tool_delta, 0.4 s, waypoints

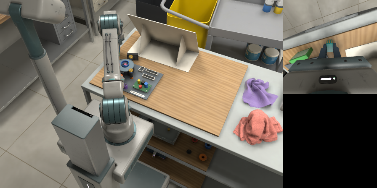R -193 1138 1306, 0 100 0, 66 0 75, 19. Base. Camera 1180, -3 77 64, 100 3 0

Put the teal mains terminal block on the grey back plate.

R499499480500500500491 B500500500
